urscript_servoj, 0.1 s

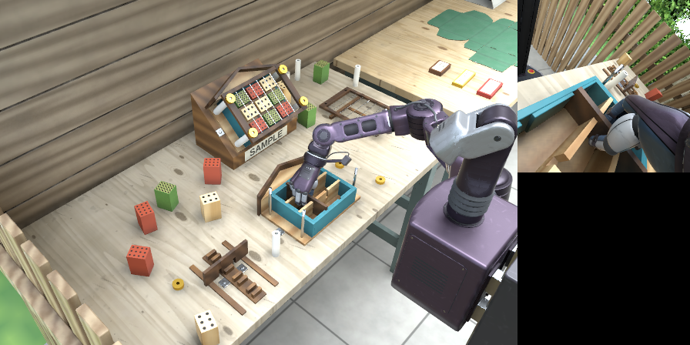R joints 80 44 -101 83 122 -55 -77, 494 -124 45, 4 0 -100, -16 99 -1, 7, tips 17 26 106, 18 46 105, 5 44 104, -8 34 50, -18 32 45. Torso joints 665. Base. Camera -119 680 1076, 52 -52 -67, -71 -70 0
servoj([1.4003, 0.7652, -1.7648, 1.4449, 2.1302, -0.9591, -1.3359])
rq_move(234)
set_thumb([0.017, 0.026, 0.106])
set_index([0.018, 0.046, 0.105])
set_middle([0.005, 0.044, 0.104])
set_ring([-0.008, 0.034, 0.050])
set_little([-0.018, 0.032, 0.045])
set_torso([0.665])
set_base([0.000, 0.000, 0.0000])

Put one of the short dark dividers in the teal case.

servoj([1.4043, 0.7698, -1.7636, 1.4429, 2.1338, -0.9677, -1.3385])
rq_move(172)
set_thumb([0.015, 0.018, 0.105])
set_index([0.019, 0.061, 0.105])
set_middle([0.005, 0.059, 0.104])
set_ring([-0.008, 0.034, 0.052])
set_little([-0.018, 0.032, 0.048])
set_base([0.000, 0.000, -0.0005])
